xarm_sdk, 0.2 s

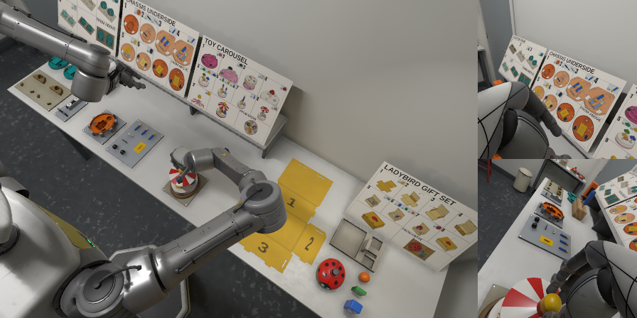R 526 0 960, -1 2 -100, 22 97 2, 18, tips 15 31 134, 26 66 135, 7 64 135, -11 47 60. L 602 201 1263, 55 -27 -79, -44 -90 0, 15, tips 15 -29 134, 16 -73 135, 7 -47 80, -11 -43 71. Base. Camera 201 -449 2015, 41 24 -88, 57 -82 4
right.set_servo_cartesian([526.0, -0.1, 959.6, 179.0, -1.1, 167.1])
right.set_gripper_position(145)
right.move_thumb(15.4, 31.2, 134.0)
right.move_index(26.2, 66.2, 135.1)
right.move_middle(6.8, 64.2, 135.0)
right.move_ring(-10.7, 46.9, 60.2)
left.set_servo_cartesian([602.4, 201.0, 1262.5, -179.9, -37.9, -25.9])
left.set_gripper_position(122)
left.move_thumb(15.0, -28.8, 134.1)
left.move_index(16.1, -73.1, 135.4)
left.move_middle(6.7, -46.5, 79.5)
left.move_ring(-10.7, -43.2, 70.9)
base.move(0.0, 0.0, 0.0)

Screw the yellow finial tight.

right.set_servo_cartesian([525.9, -0.3, 959.3, 179.0, -1.0, 167.2])
right.set_gripper_position(28)
right.move_thumb(14.9, 34.4, 133.4)
right.move_index(25.7, 65.3, 135.2)
right.move_middle(6.3, 63.2, 134.6)
right.move_ring(-10.6, 46.2, 60.5)
left.set_servo_cartesian([602.3, 200.7, 1262.8, -180.0, -37.9, -25.9])
left.set_gripper_position(121)
left.move_thumb(15.3, -28.8, 134.1)
left.move_index(15.9, -72.6, 135.3)
left.move_middle(6.5, -46.8, 79.9)
left.move_ring(-10.7, -43.3, 70.6)
